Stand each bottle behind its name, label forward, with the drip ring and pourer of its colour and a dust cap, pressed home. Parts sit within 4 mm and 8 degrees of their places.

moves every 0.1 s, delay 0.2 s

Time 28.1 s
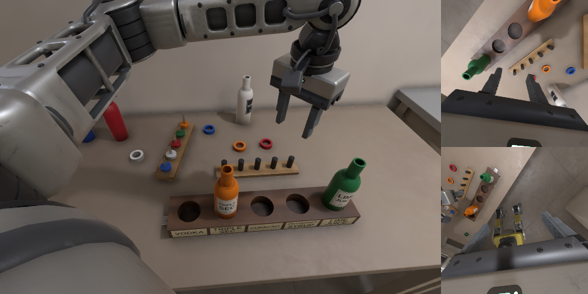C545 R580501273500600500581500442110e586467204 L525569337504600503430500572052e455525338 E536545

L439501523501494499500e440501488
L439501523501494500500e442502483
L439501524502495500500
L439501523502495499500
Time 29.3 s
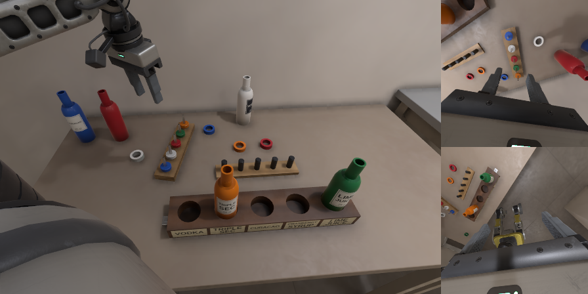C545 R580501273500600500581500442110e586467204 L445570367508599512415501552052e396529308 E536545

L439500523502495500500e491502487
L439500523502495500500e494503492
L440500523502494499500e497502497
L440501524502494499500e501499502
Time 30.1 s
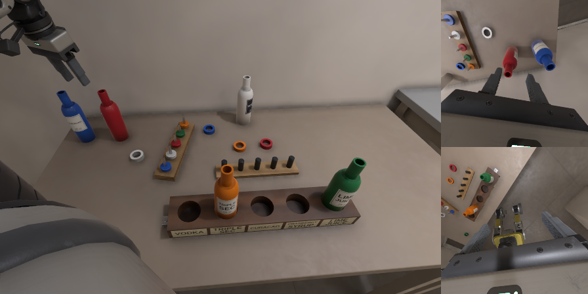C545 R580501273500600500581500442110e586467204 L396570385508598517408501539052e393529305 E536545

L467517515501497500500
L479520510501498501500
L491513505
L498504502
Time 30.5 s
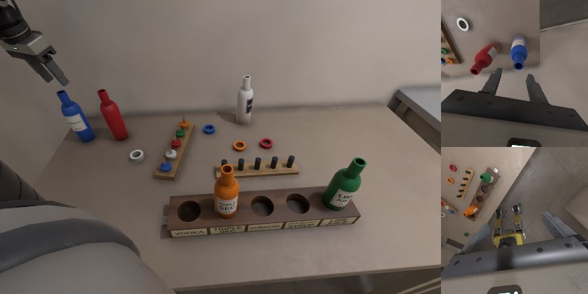C545 R580501273500600500581500442110e586467204 L379578391507598519406500534052e399529312 E536545

hold
hold
hold
hold
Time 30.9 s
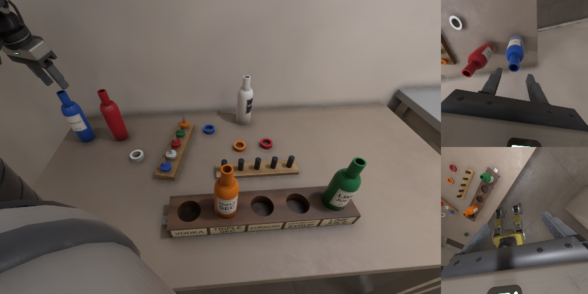C545 R580501273500600500581500442110e586467204 L379578391507598519406500534052e400529313 E536545

L501501500
L501501499
hold
L500500500
hold
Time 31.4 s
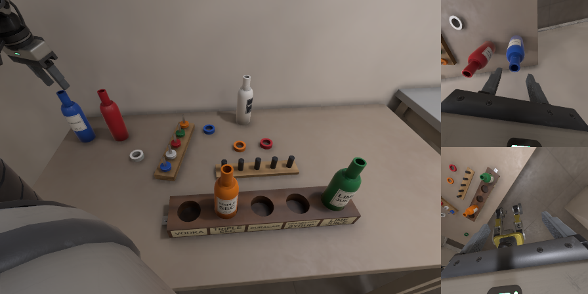C545 R580501273500600500581500442110e586467204 L380578391507598519406500534052e399529312 E536545

hold
L501507499
L502519498
L501526498
L500528498
L500521499
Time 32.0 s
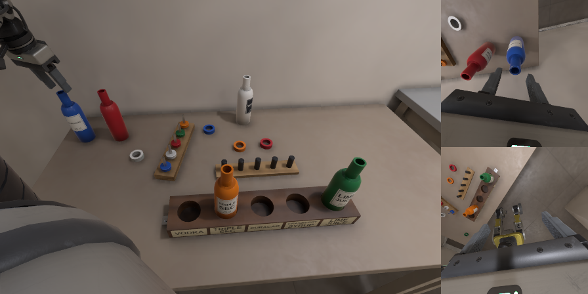C545 R580501273500600500581500442110e586467204 L380584391507598519406500534052e398530311 E536545

L500511500500500500460
L500504500500500499460
L500501500500500500460
L500500500500500500475
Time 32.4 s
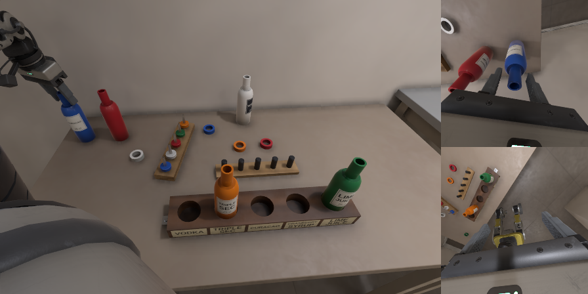C545 R580501273500600500581500442110e586467204 L380591391507598519406500534031e398531312 E536545

hold
L500492500
L501479499
L505469490
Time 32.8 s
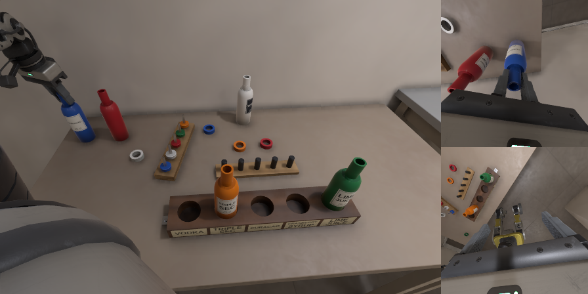C545 R580501273500600500581500442110e586467204 L380591390507598519406500534025e398530311 E536545

L511467476
L518472464501501500500
L527481457500502499500
L535487455500502499500
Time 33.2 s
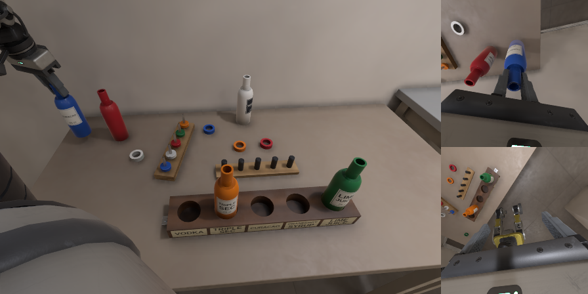C545 R580501273500600500581500442110e586467204 L383579384507598520406500534025e390528299 E536545

L544490458500502499500e486497463
L551491462e491500472
L557492469499502500500e496500486
L560492476499502500500e499499497
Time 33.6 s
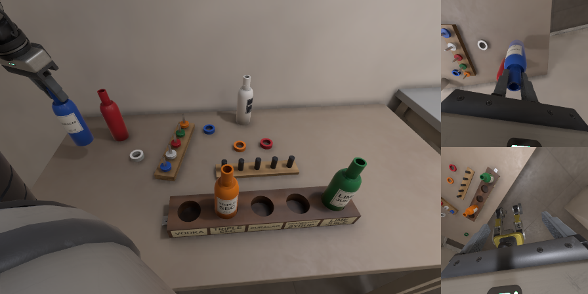C545 R580501273500600500581500442110e586467204 L402574364507598520407499537025e384526282 E536545

L563492483500502499500e503499510
L564492488500502499500e506502521
L565491492500502499500
L565491496500502499500
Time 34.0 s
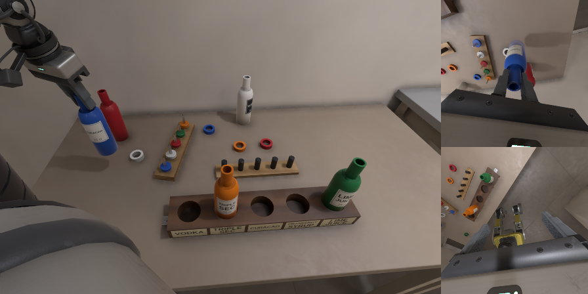C545 R580501273500600500581500442110e586467204 L429571356508598519408499540025e384526286 E536545

L564493496500502500500
L564494497500502500500
L565496497500502499500
L564497495500502499500
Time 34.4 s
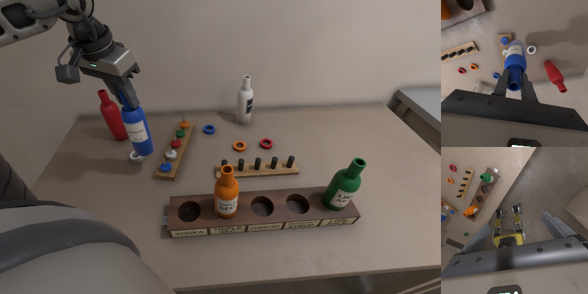C545 R580501273500600500581500442110e586467204 L456568354508598519409499542025e393528304 E536545

L563498493
Re500500500 L563498490500502500500e546501540
L563499486e549498535
L560498480500502499500
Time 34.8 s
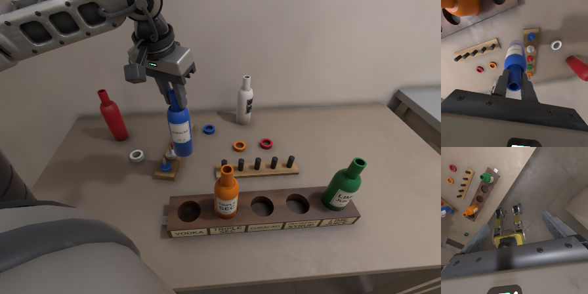C545 R580501273500600500581500442110e586467204 L481568352509598519410500544025e411530323 E536545

L557499472500502499500
L553498465500502500500
L547499457500502500500
L540502453
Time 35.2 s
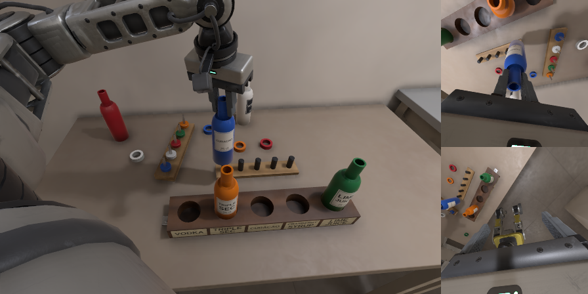C545 R580501273500600500581500442110e586467204 L509568340509598518412500547025e434530335 E536545

L531509452500501500500e541500507
L522517459500502500500
L512522475
L504522489
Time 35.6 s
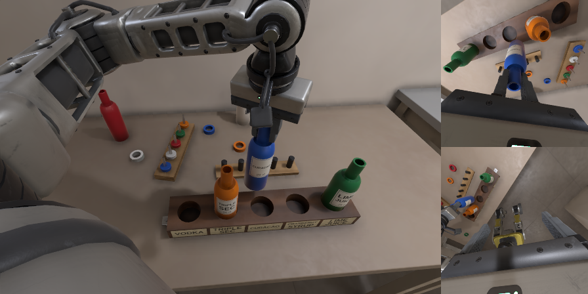C545 R580501273500600500581500442110e586467204 L524572321510598519413500549025e452531338 E536545

L500512497
hold
hold
hold
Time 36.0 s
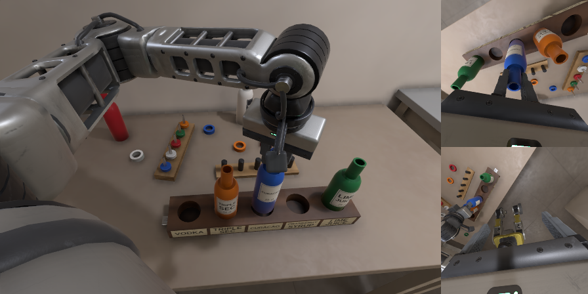C545 R580501273500600500581500442110e586467204 L525578318510598518413500549025e454534338 E536545

hold
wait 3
L500505500
L500513500
L500518500
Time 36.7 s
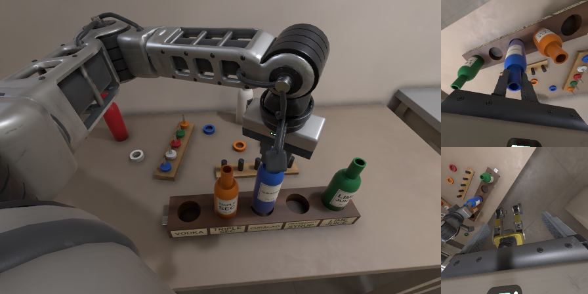C545 R580501273500600500581500442110e586467204 L525579318510598518413500549025e454534338 E536545

L500518500
L500516500
L500513499
L500506499
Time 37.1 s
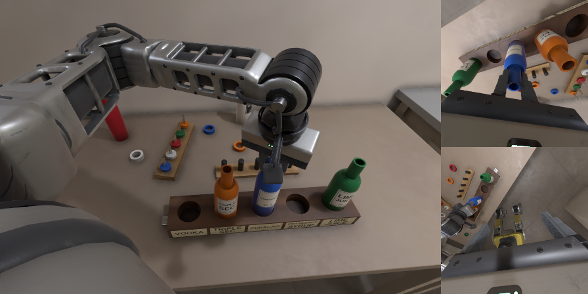C545 R580501273500600500581500442110e586467204 L525587318510598518413500549025e454538338 E536545

hold
L500499500
hold
L499500500500500500519
hold
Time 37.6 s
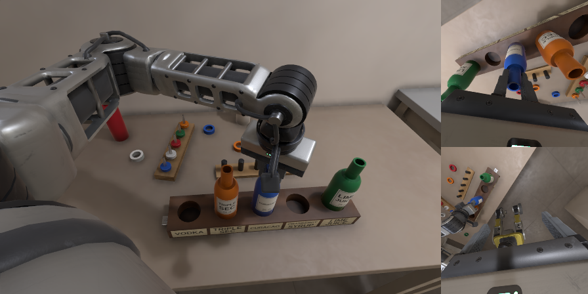C545 R580501273500600500581500442110e586467204 L525589318510598518413500549025e454539337 E536545

hold
hold
L500498500
L500484500
L500469500500500500508
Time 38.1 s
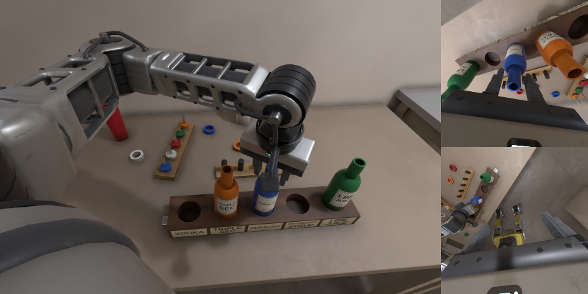C545 R580501273500600500581500442110e586467204 L525589318510598518413500549044e453539338 E536545

L497462502500501500500
L490462507499502500500
L473470518499506501500
L457482528498510502500
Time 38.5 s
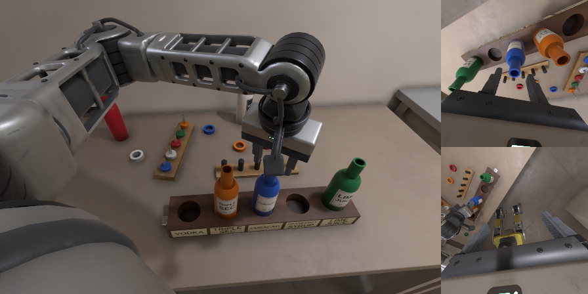C545 R580501273500600500581500442110e586467204 L523574319511598518414500550052e451532338 E536545

L447492533497511502500e433495486
L444498535497512502500e433497478
L444501536498513502500e439499473
L444501537498513502500
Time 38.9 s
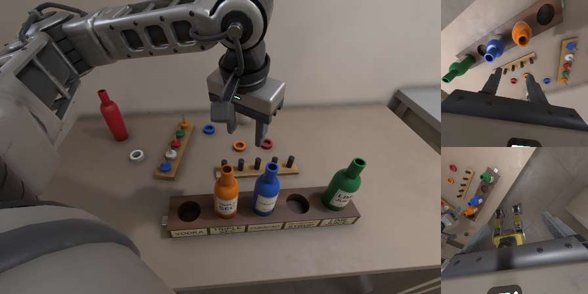C545 R580501273500600500581500442110e586467204 L502569333511599512423500564052e426530332 E536545

L443501537498513502500
L443501536499513503500
L444501536499513503500
L444501536499513503500
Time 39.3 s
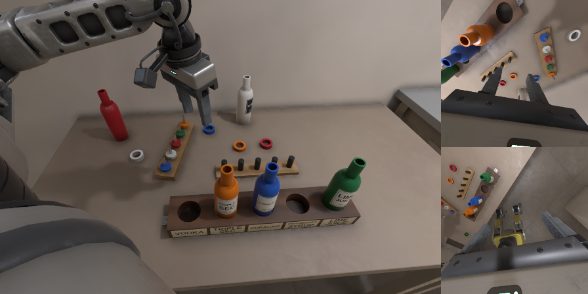C545 R580501273500600500581500442110e586467204 L480569347510599508434501576052e406530319 E536545

L443501537499513503500
L443501537499513503500
L444501536499513503500
L444501537499513503500
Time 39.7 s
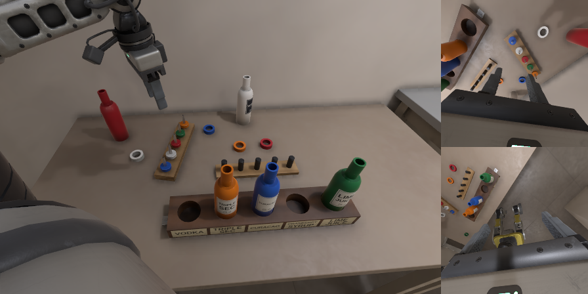C545 R580501273500600500581500442110e586467204 L455570362508600504450500586052e398529312 E536545

L443502537499513504500
L444502537500513504500
L445505537500512504500
L448510535500512503500
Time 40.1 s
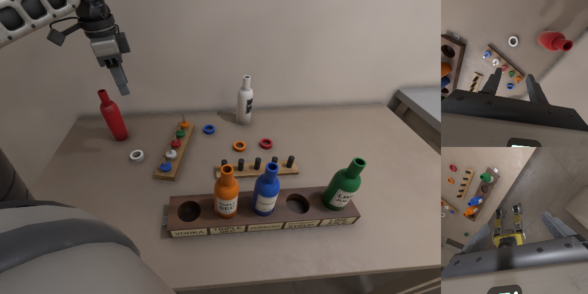C545 R580501273500600500581500442110e586467204 L427570380504600501469500595052e400529313 E536545

L462518527500509503500
L477522517500506502500
L490516508
L498506503501501501500
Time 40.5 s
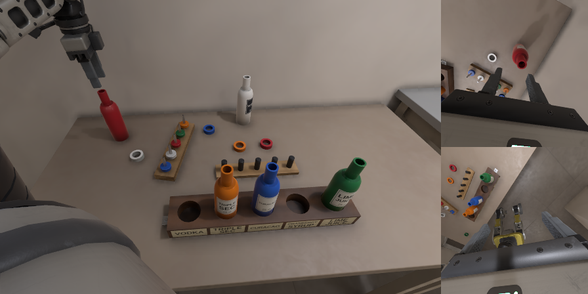C545 R580501273500600500581500442110e586467204 L411576390501600500481501598052e406531319 E536545

hold
hold
hold
hold
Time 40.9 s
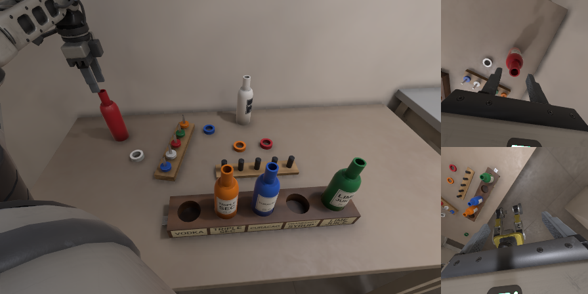C545 R580501273500600500581500442110e586467204 L409579391500600500483500598052e406531320 E536545

hold
L501500500
hold
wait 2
L500512500e498499499
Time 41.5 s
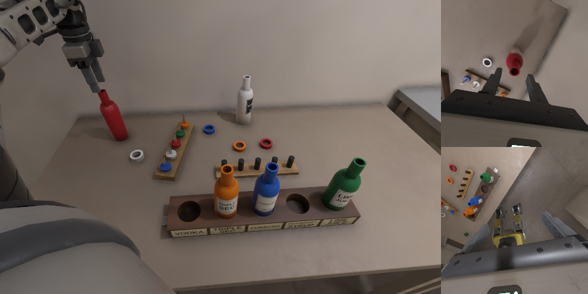C545 R580501273500600500581500442110e586467204 L409579392500600500482500598052e406531320 E536545

L500524500e497500499
L500528500
L500526500
L500518500
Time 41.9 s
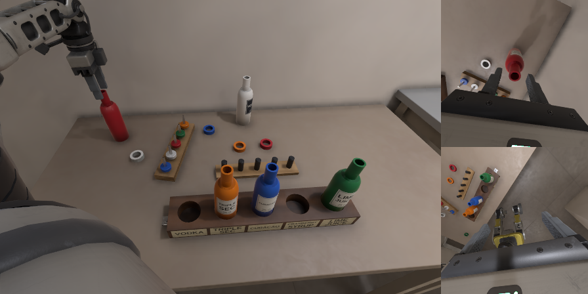C545 R580501273500600500581500442110e586467204 L409587392500600500482500598052e406532319 E536545

L501508500500500500460
L501502500500500500460
L500500500500500500460
L500500500
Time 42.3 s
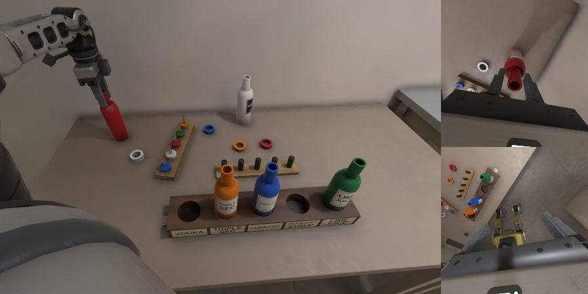C545 R580501273500600500581500442110e586467204 L409592392500600500482500598024e406533319 E536545

L500498500
L500486499
L504472498500499500500
L517465492500494500500
L533464486500489500500
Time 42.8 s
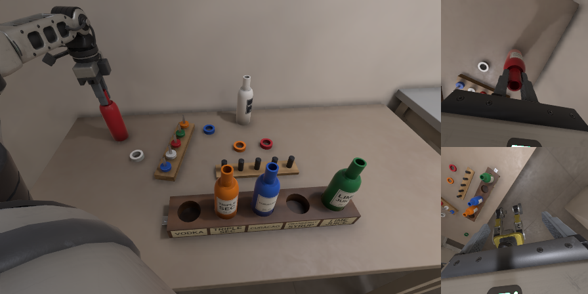C545 R580501273500600500581500442110e586467204 L410586391500600500482500598024e406532319 E536545

L547470482501484500500
L557478480501481500500
L562484481500480499500
L563485484500479499500
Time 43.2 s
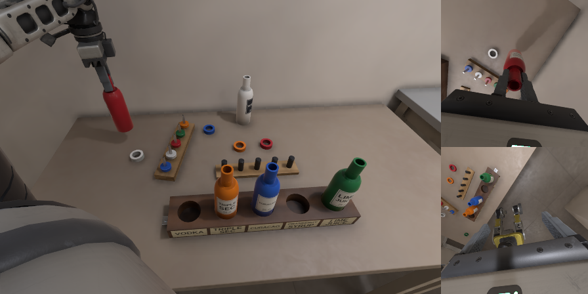C545 R580501273500600500581500442110e586467204 L425575385499600500464499593024e404530317 E536545

L564487486500479499500
L564489487500480500500
L564492488500480500500
L564495488500479500500e532500521
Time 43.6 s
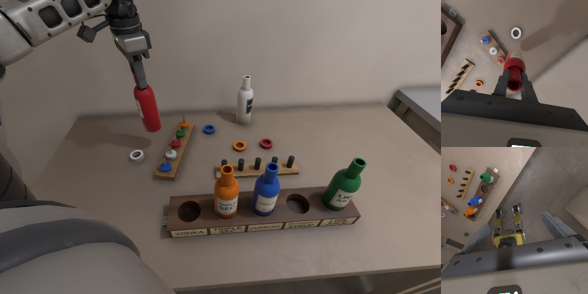C545 R580501273500600500581500442110e586467204 L452570378500600500438500578024e411531323 E536545

L564497487500479499500e534499519
L564498485500479499500e537499518
L563498483500479500500e540500516
L562498481500479500500e542500514
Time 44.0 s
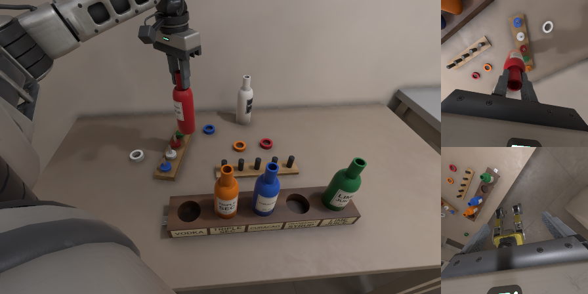C545 R580501273500600500581500442110e586467204 L480568373500600500417500556024e426531332 E536545

L561498478500479500500e543501511
L559499474500478500500e543501508
L557499468500478500500e541500505
L554498463500479500500e542496503
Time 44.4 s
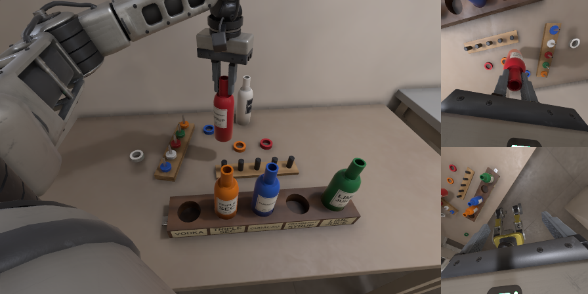C545 R580501273500600500581500442110e586467204 L507568364500600500404500528024e445531337 E536545

Re500500501 L549498458500479500500e537491500
L545498454500479499500e534491498
L540499449500480499500e534497497
Re502497499 L534500446500481500500e534499495
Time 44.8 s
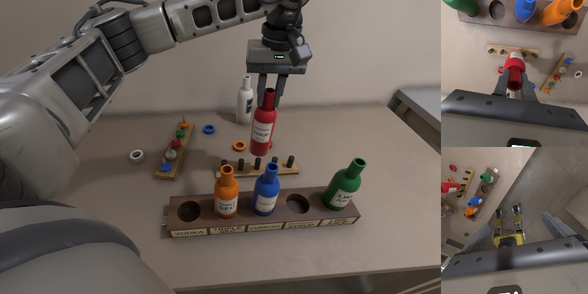C545 R580501273500600500581500442110e586467204 L532568345500600500400500492024e462528338 E536545

L528507446500483500500e529503494
L521515451500486500500e526507494
L513521468499491500500e515509496
L505523486499496500500e506510498
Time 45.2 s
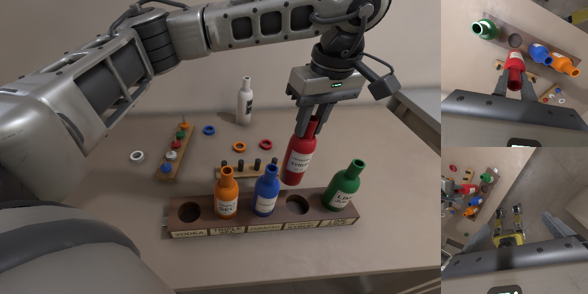C545 R580501273500600500581500442110e586467204 L545572323500600500405500468024e475530335 E536545

L501515496500498500500e502510499
Le499504500
L500499500
hold
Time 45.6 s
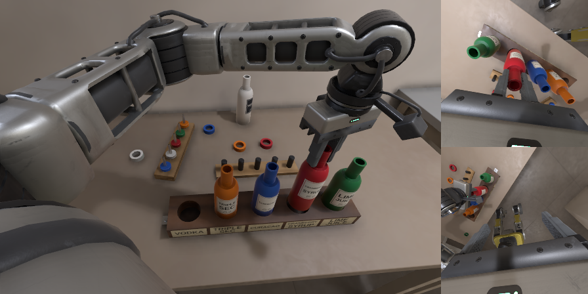C545 R580501273500600500581500442110e586467204 L547579319500600500407500464024e477534335 E536545

hold
hold
L500505501
L500512502
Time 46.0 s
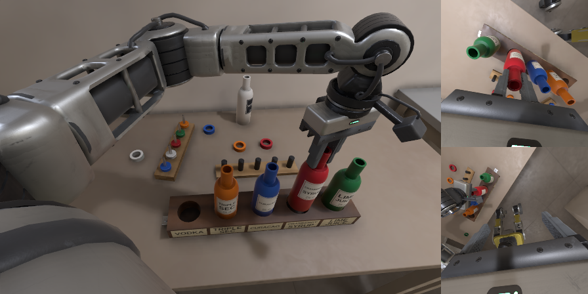C545 R580501273500600500581500442110e586467204 L547579319500600500407500464024e477533335 E536545

L500518502
L500519501
L500517500
L499512500
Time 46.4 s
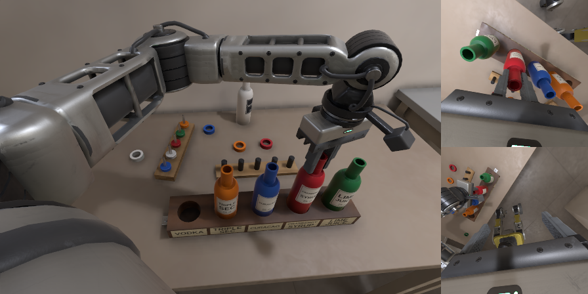C545 R580501273500600500581500442110e586467204 L547587319500600500407500464024e476537335 E536545

L500506500
L500501499
hold
hold
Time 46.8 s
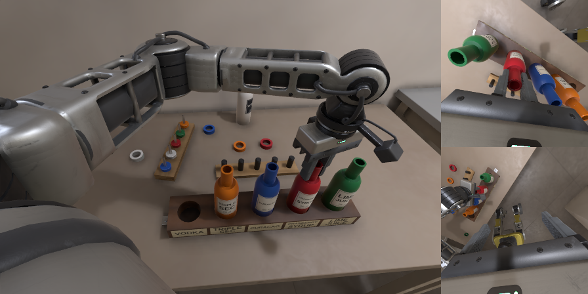C545 R580501273500600500581500442110e586467204 L547590320500600500407500464024e476539335 E536545

L500500500499500500520
hold
hold
hold
